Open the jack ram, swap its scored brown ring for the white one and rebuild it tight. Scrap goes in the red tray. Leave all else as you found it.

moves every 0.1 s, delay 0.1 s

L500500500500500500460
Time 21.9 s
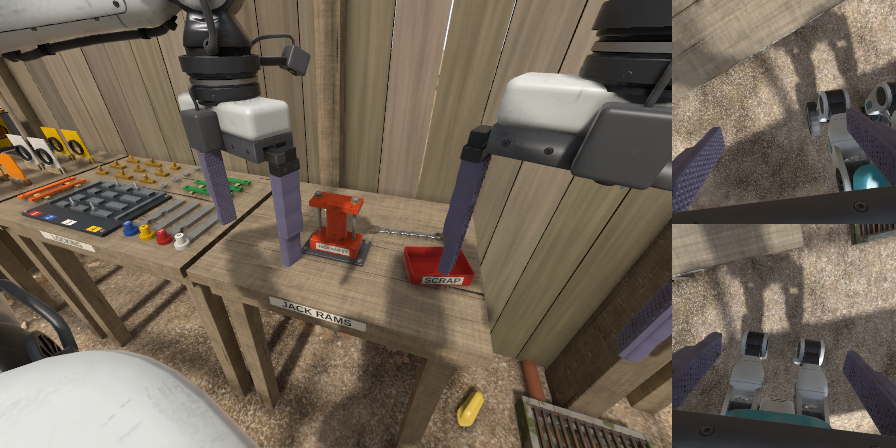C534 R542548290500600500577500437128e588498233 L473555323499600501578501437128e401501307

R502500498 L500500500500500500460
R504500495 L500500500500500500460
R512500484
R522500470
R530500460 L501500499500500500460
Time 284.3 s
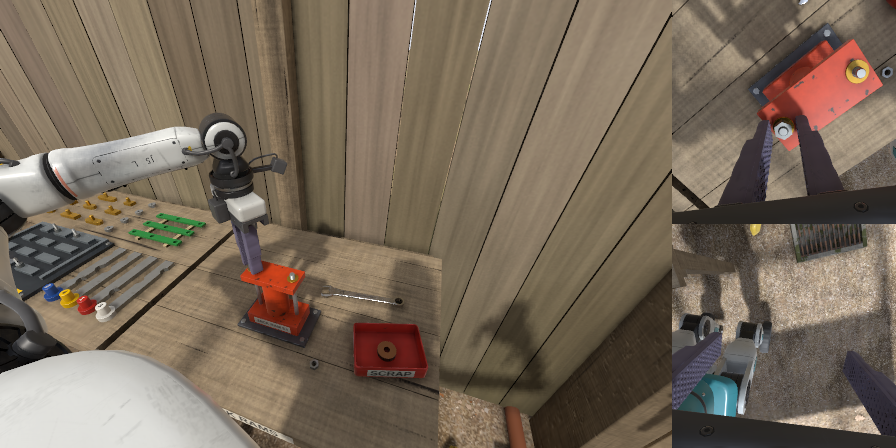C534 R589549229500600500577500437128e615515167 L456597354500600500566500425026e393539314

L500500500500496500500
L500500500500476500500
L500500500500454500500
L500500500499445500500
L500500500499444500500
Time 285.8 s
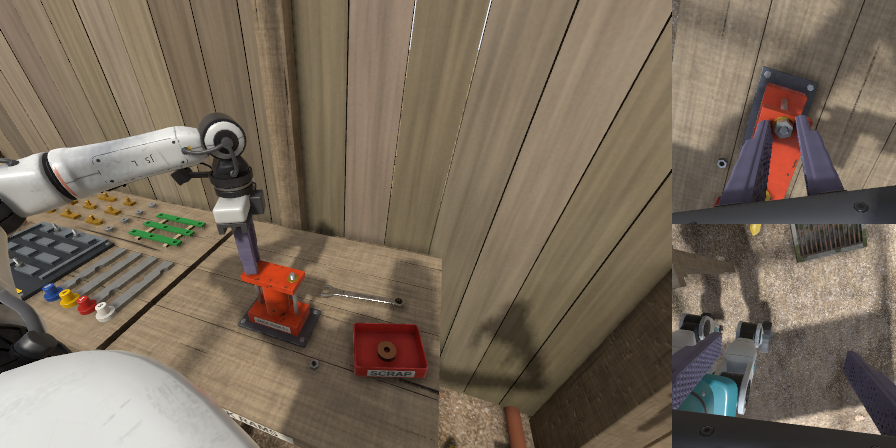C534 R589549229500600500577500437128e615515167 L456597354500600500466500594026e393539314

L500500500500444500500
L500500500500444500500
L500500500500443500500
L500500500500443501500
L500500500499443501500
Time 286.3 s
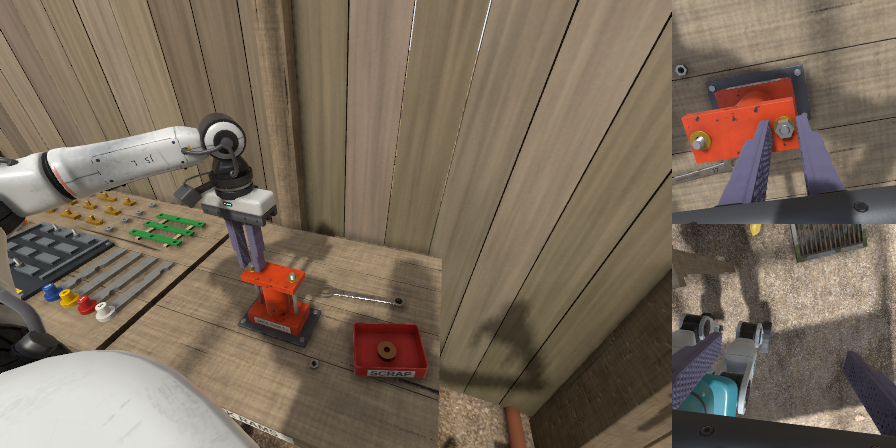C534 R589549229500600500577500437128e615515167 L456597354500600500401500514026e393539314

L500500500500443500500
L500500500500444500500
L500500500500444500500
L500500500500443500500
L500500500499447501474
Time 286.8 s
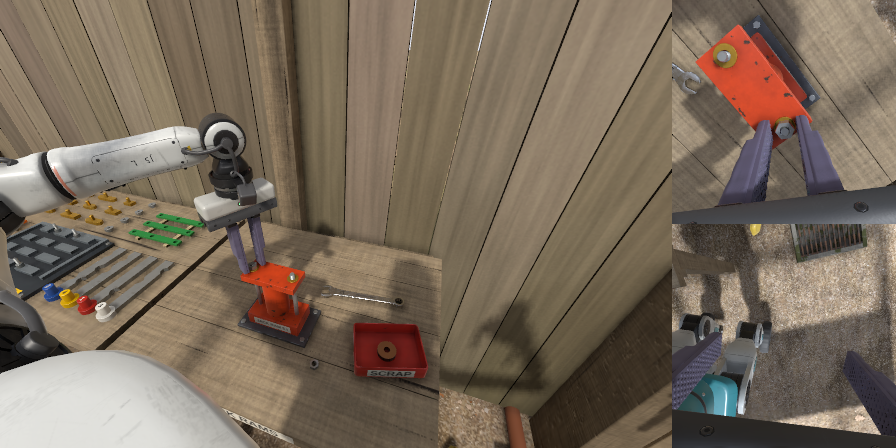C534 R589549229500600500577500437128e615515167 L456597354500600500442500419026e393538314

L500500500499468501500
L500500500500489500500
hold
L500500500500504500500
L500500500500523500500
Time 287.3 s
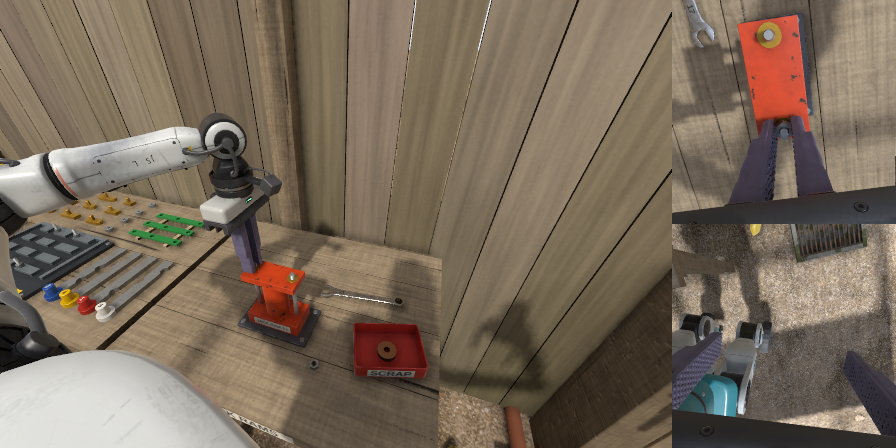C534 R589549229500600500577500437128e615515167 L456597354500600500466500406016e393539314

L500500500500544500500
L500500500500552499500
L500500501500553499500
L500500501501554499500
L500500501501554499500
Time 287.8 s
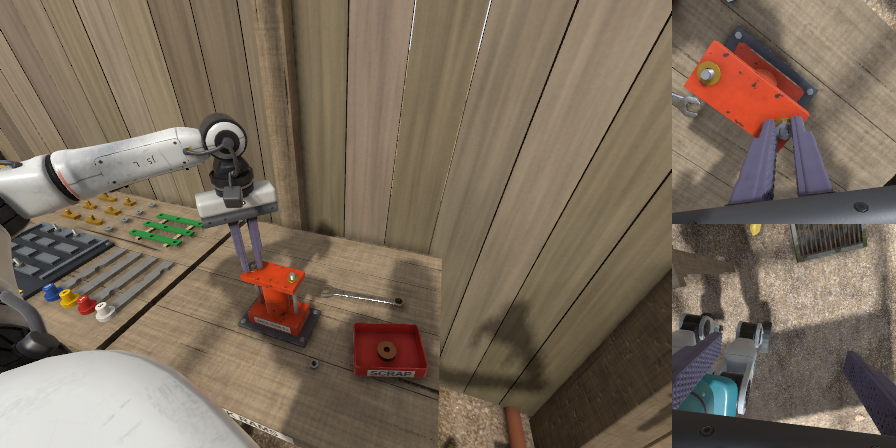C534 R589549229500600500577500437128e615515167 L456597354500600499404500473016e393539314

L501500501500554499500
L501500501500554499500
L501500501501553499500
L501500501501553499500
L501500501500554499500
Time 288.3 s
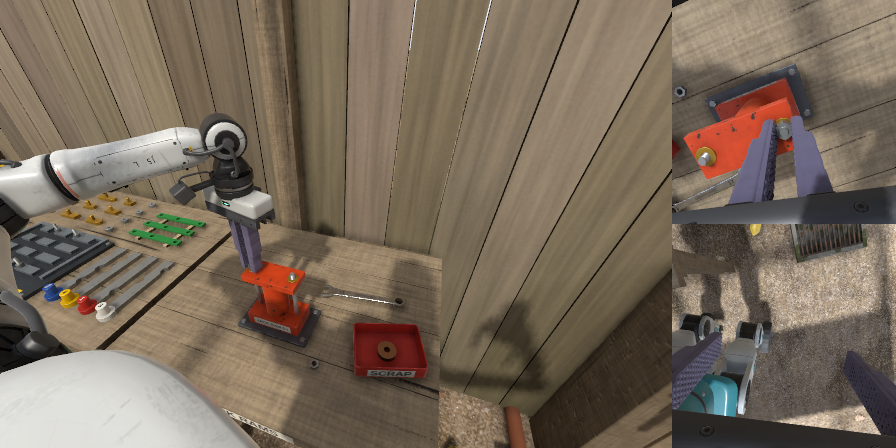C534 R589549229500600500577500437128e615515167 L456597354499600500427500568016e393539314

L501500501500554499500
L501500500500554499500
L501500500500554499500
L501500500500554499500
L502500500500554499500
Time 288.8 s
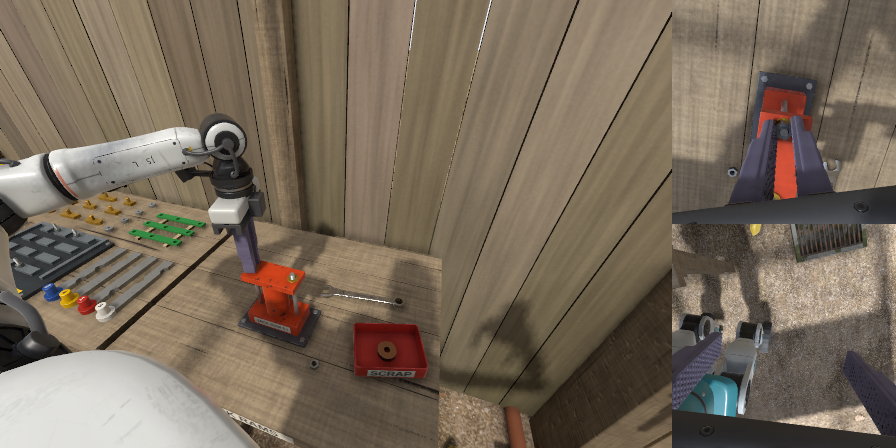C534 R589548229500600500577500437128e615515167 L456597354499600500522500598016e393539314

L502500500500553499500
L501500500499553499500
L501500500499554499500
L501500500500554499500
L501500499500554499500
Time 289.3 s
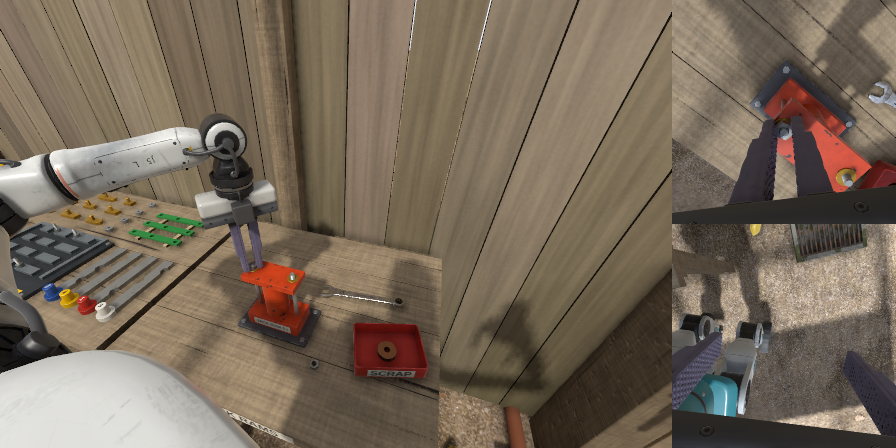C534 R589548229500600500577500437128e615515167 L456597354500600500595500531016e393539314

L501500499500550499510
L501500499500531499500
hold
hold
L500500500500500500500
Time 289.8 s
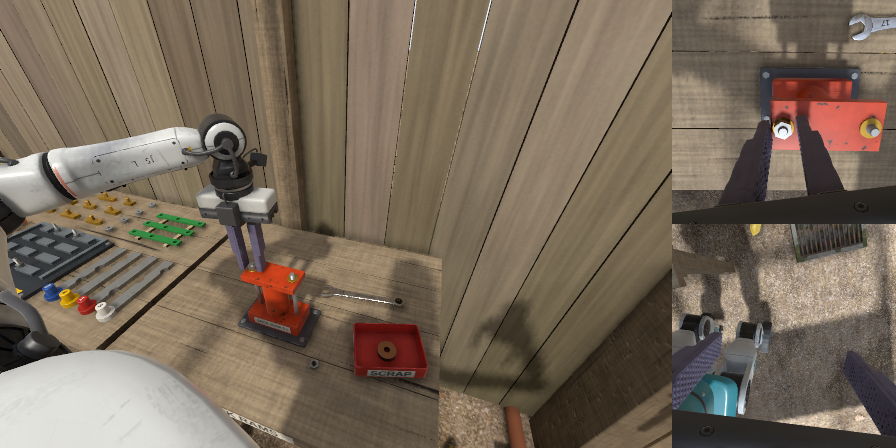C534 R589549229500600500577500437128e615515167 L456597354500600500599500484026e393538314

hold
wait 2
L500498501
L500494501500499500504
L500484500
L501475498500497501500
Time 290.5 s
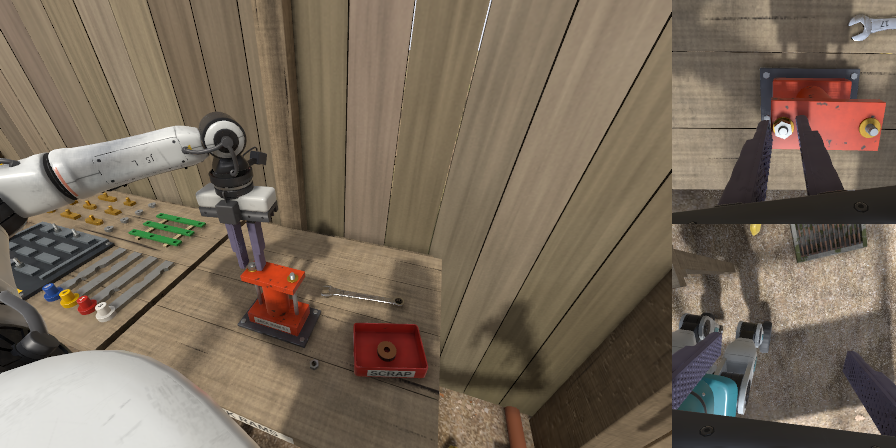C534 R589549229500600500577500437128e615515167 L456595354500600500599500484026e394540314

L504475495500487501500
L508481493500476500500e511512510
L512491489500463500500e508504507
L515500485500453501500e508505507
L517506483499448500500e506505505
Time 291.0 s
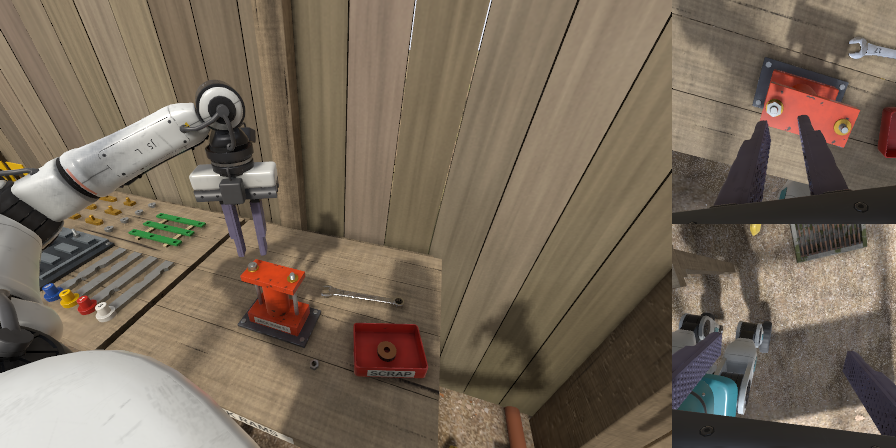C534 R589549229500600500577500437128e615515167 L460586350500600500596500529030e399547319

L518507483499446500500e507503506
L518507483499446500500
L518506483500446500500e510505507
L517506483500446500500e508505506
L517506483500446500500e510502507
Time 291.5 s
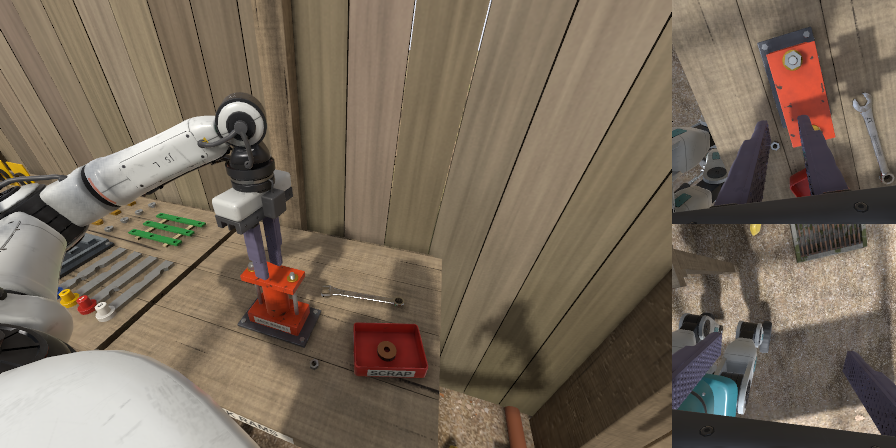C534 R589548229500600500577500437128e615515167 L470589341499600500524500597030e404549323

L518507483499446500500e512503508
L518508483500446500500e510502507
L517516483500447500500e508503505
L516526484500449500500
L516540485500451500500
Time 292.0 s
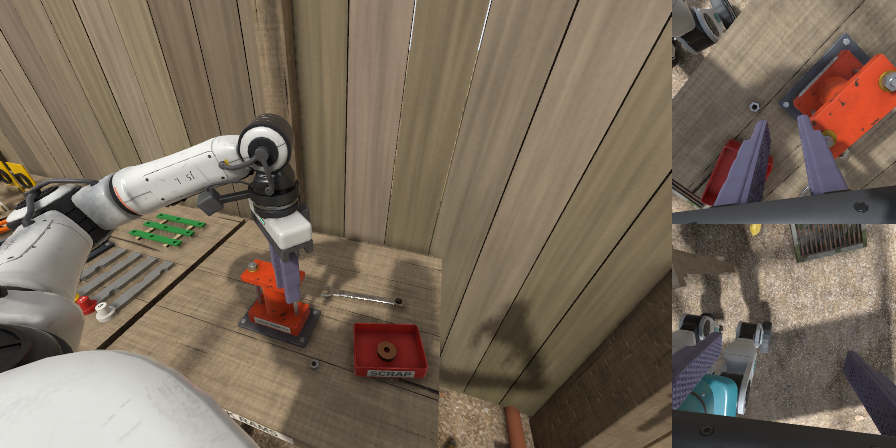C534 R589549229500600500577500437128e615515167 L480596332499600500430499571030e409552327

L515550486500453500500
L514554487500457499500
L512552488500461499500
L509540491500471500500
L505527494500483500500
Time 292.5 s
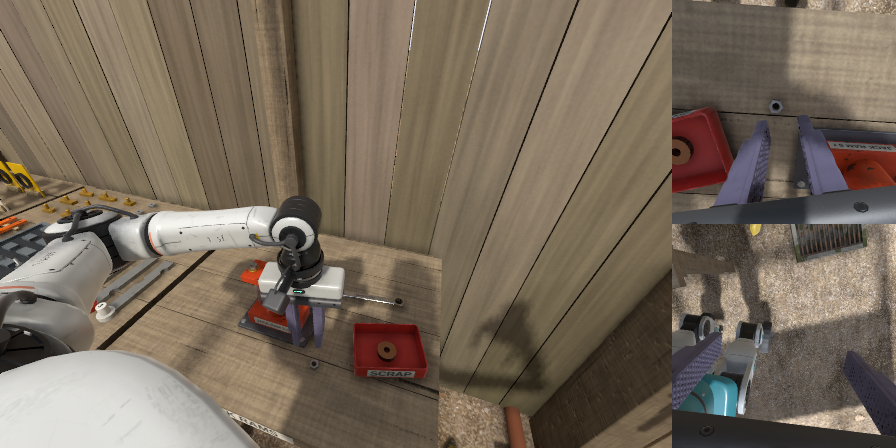C534 R589549229500600500577500437128e615515167 L487623324500600499400500498030e413563326

L502514497500492500500
L501505500
hold
L500500500
hold
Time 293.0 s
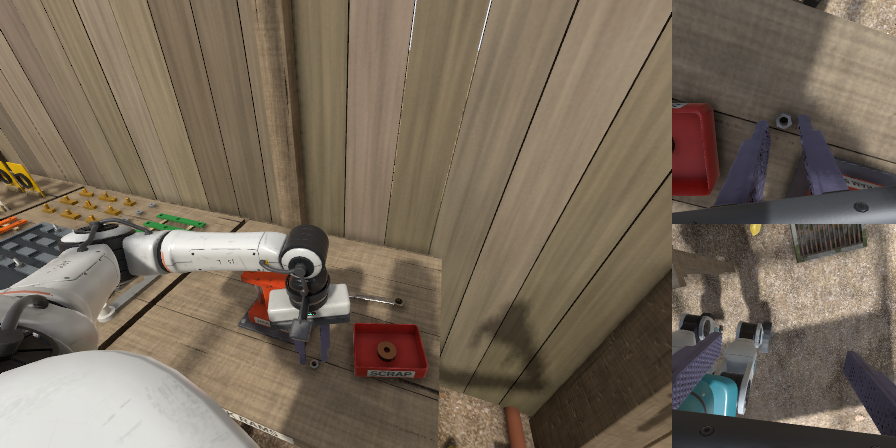C534 R589549229500600500577500437128e615515167 L488629323500600499401500487030e414565325

hold
L500503500501499500500
L500506500
L500512499500499500500
L500516499500498500500
L500512499
L500506500500500499470
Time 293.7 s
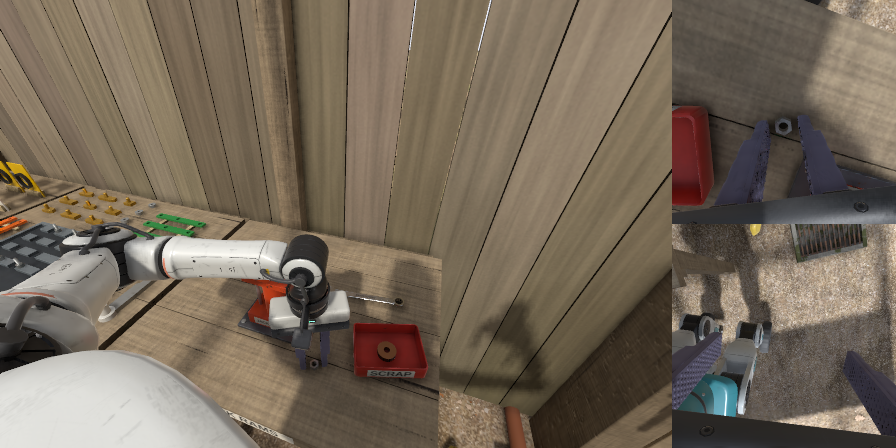C534 R589549229500600500577500437128e615515167 L488634323500600500401500485030e414567324

hold
L500501500500500500500
hold
hold
hold
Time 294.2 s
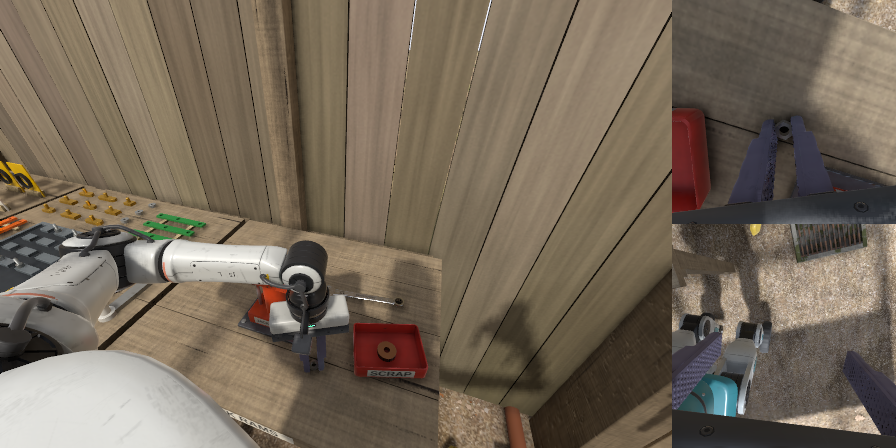C534 R589549229500600500577500437128e615515167 L488635323500600500401500485016e413567324

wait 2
L501499500
L500497501
L500490501500499500500
L499481502500496500500
L497467507500489500500
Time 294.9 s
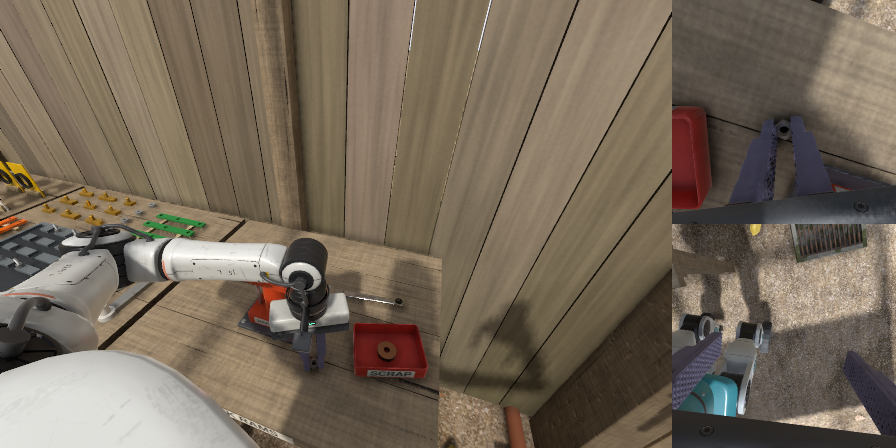C534 R589549229500600500577500437128e615515167 L489632323500600500401500483016e413566325

L495456511500482500500
L493448516500473501500
L491445520499466501500
L489446523499461500500e500478505
L488451525500458501500e499476505
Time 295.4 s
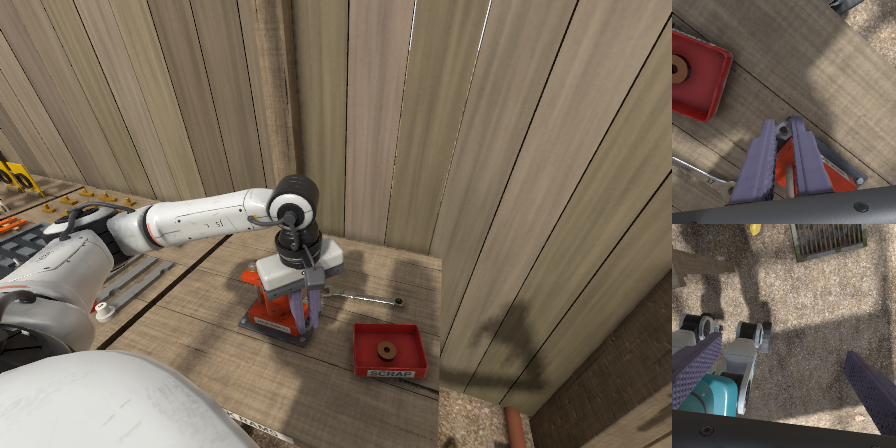C534 R589549229500600500577500437128e615515167 L485605332500600500421500439016e412556327

L488462527500455501500e499480503
L488474527500454500500e496483500
L489487524500461500500e494490498
L492498518500470500500e496496498
L495505511500482501500
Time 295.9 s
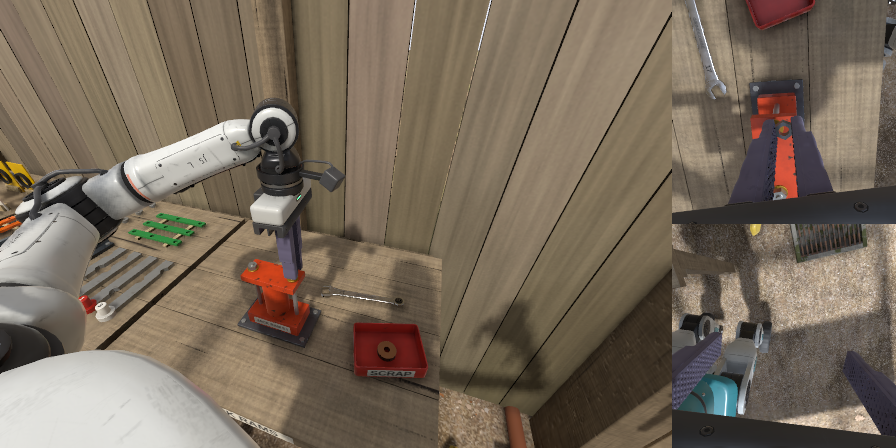C534 R589549229500600500577500437128e615515167 L478590345500600500488500401016e410548327

L498506505501492501500
L500504501501497500500
L500502500
hold
hold
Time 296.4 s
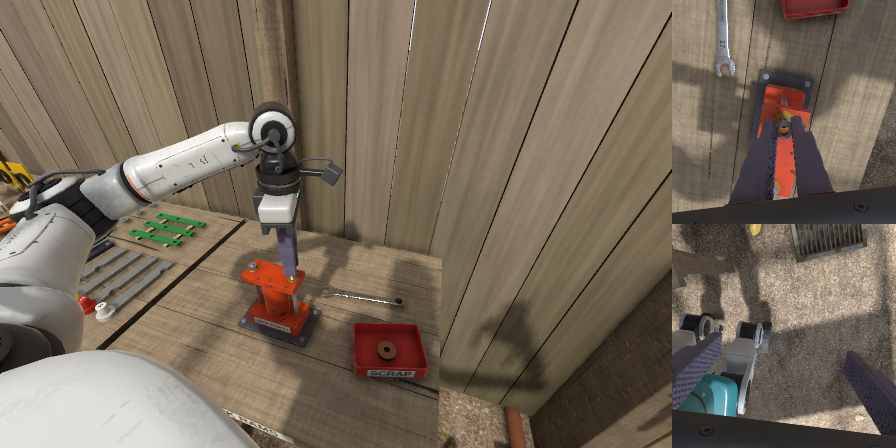C534 R589548229500600500577500437128e615515167 L478592347500600500501500400016e409548327

hold
L500501500
L500503500
L500504500
L500505500
L501505500
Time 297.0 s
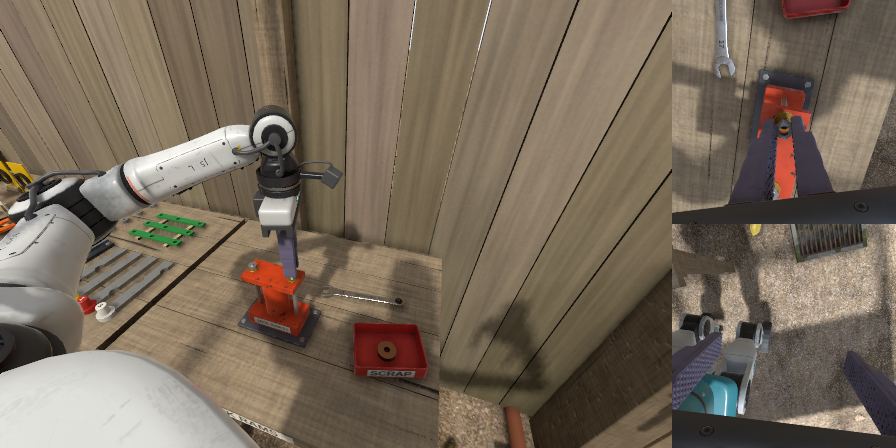C534 R589548229500600500577500437128e615515167 L477594347500600500501500400016e409548327

L501505500
L500505500
L500504500
hold
hold
L500501500500523500500
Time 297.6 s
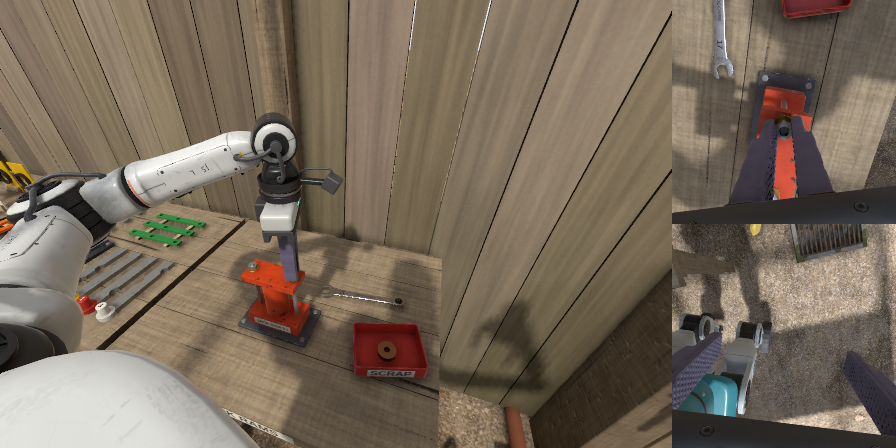C534 R589549229500600500577500437128e615515167 L478595347500600500500500400016e409549326

L500501500500546500500
L500501500500554500500
L500501500500555500500
L500501501500555500500
L500501501500555500500
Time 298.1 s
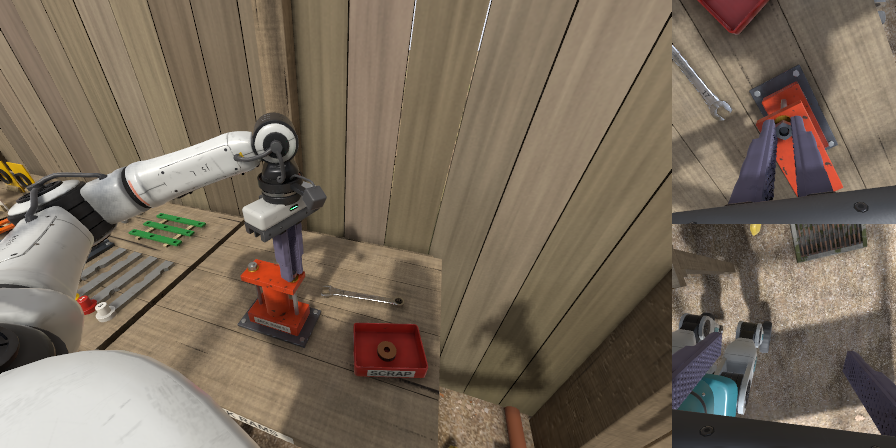C534 R589549229500600500577500437128e615515167 L478595347500600500424500435016e409549327

L500501501500555499500
L500501501500554499500
L501501501500554500500
L501501501500554499500
L501501501500554499500e497496499
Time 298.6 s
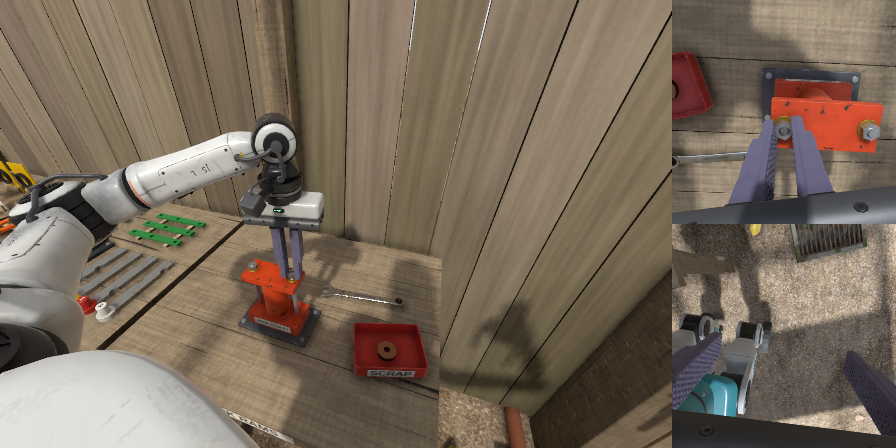C534 R589548229500600500577500437128e615515167 L477595347499600500406499533016e409549327

L501501501500555499500
L501501501500555499500
L501501501500554499500
L502501501500554499500
L502501500500554499500
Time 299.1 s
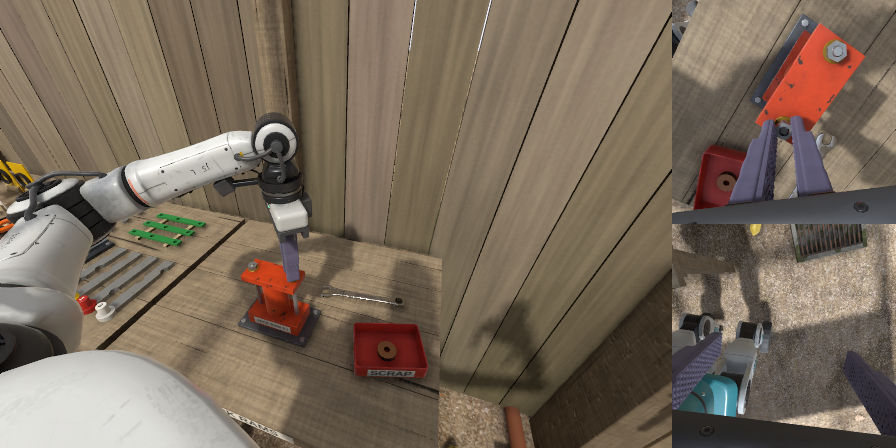C534 R589548229500600500577500437128e615515168 L477595347499600500481500598016e409549327

L502501500500555499500
L502501500500555499500
L502501500499554499500
L501501500499554499500
L501501500499555499500
